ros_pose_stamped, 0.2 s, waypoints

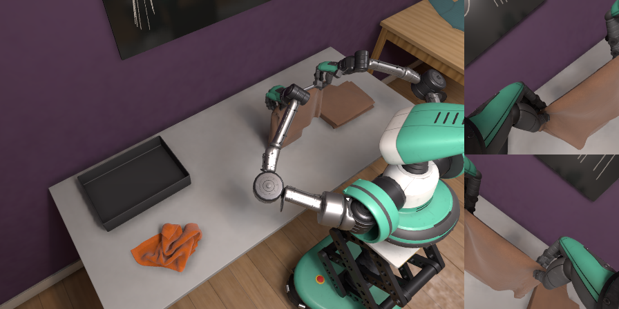R 576 -107 294, 12 11 -99, 99 10 13, 4, tips 16 31 124, 22 50 125, 5 50 127, -13 47 122, -27 88 110. L 581 101 291, 11 -10 -99, -99 12 -12, 0, tips 16 -34 124, 22 -50 126, 2 -49 126, -13 -48 122, -28 -49 109. Base. Camera -107 822 1279, 49 -35 -80, -58 -81 0
right_pose: {position: {x: 0.5757, y: -0.1074, z: 0.2938}, orientation: {x: 0.667, y: 0.741, z: 0.081, w: 0.006}}
right_gripper: {position: 0.0043}
right_thumb: {thumb_x: 0.0156, thumb_y: 0.0306, thumb_z: 0.1242}
right_index: {index_x: 0.0218, index_y: 0.0497, index_z: 0.1255}
right_middle: {middle_x: 0.0047, middle_y: 0.0501, middle_z: 0.1269}
right_ring: {ring_x: -0.0126, ring_y: 0.0465, ring_z: 0.1220}
right_little: {little_x: -0.0275, little_y: 0.0881, little_z: 0.1096}
left_pose: {position: {x: 0.5805, y: 0.1015, z: 0.2915}, orientation: {x: -0.660, y: 0.748, z: -0.074, w: 0.007}}
left_gripper: {position: 0.0002}
left_thumb: {thumb_x: 0.0162, thumb_y: -0.0344, thumb_z: 0.1245}
left_index: {index_x: 0.0217, index_y: -0.0503, index_z: 0.1257}
left_middle: {middle_x: 0.0017, middle_y: -0.0490, middle_z: 0.1257}
left_ring: {ring_x: -0.0129, ring_y: -0.0475, ring_z: 0.1220}
left_little: {little_x: -0.0280, little_y: -0.0493, little_z: 0.1095}
base: {forward: 0.0000, left: 0.0000, turn_left: 0.000}

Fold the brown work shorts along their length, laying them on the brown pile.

right_pose: {position: {x: 0.6011, y: -0.1076, z: 0.3072}, orientation: {x: 0.665, y: 0.741, z: 0.090, w: 0.018}}
right_gripper: {position: 0.0000}
right_thumb: {thumb_x: 0.0207, thumb_y: 0.0742, thumb_z: 0.1019}
right_index: {index_x: 0.0179, index_y: 0.0242, index_z: 0.1112}
right_middle: {middle_x: 0.0050, middle_y: 0.0349, middle_z: 0.1179}
right_little: {little_x: -0.0270, little_y: 0.0882, little_z: 0.1096}
left_pose: {position: {x: 0.6057, y: 0.1021, z: 0.3046}, orientation: {x: -0.659, y: 0.748, z: -0.085, w: 0.019}}
left_gripper: {position: 0.0000}
left_thumb: {thumb_x: 0.0211, thumb_y: -0.0789, thumb_z: 0.0994}
left_index: {index_x: 0.0175, index_y: -0.0232, index_z: 0.1113}
left_middle: {middle_x: 0.0057, middle_y: -0.0367, middle_z: 0.1189}
left_ring: {ring_x: -0.0128, ring_y: -0.0473, ring_z: 0.1219}
left_little: {little_x: -0.0279, little_y: -0.0501, little_z: 0.1094}
base: {forward: 0.0000, left: -0.0002, turn_left: 0.000}
